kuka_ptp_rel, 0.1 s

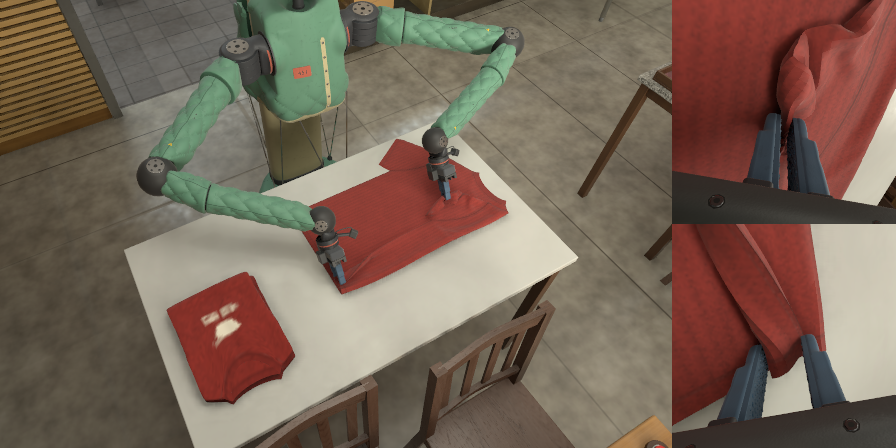R joints 88 52 -101 108 -126 62 -24, 851 -253 26, 53 1 -85, 84 2 53, 29. L joints 87 57 -102 124 47 -70 -11, 729 237 28, 53 1 -85, 84 2 53, 8. Torso joints 567. Base. Camera 1572 -616 1430, -53 26 -81, 46 89 -1

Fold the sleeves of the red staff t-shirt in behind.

R: PTP_REL {A1 1.72, A2 -0.56, A3 -1.25, A4 -0.72, A5 4.16, A6 1.10, A7 -1.66}
R: GRIP(39.9)
L: PTP_REL {A1 0.81, A2 -0.33, A3 0.22, A4 -0.71, A5 4.13, A6 -0.94, A7 -1.81}
L: GRIP(39.8)
SET_torso({t1 -3.0})
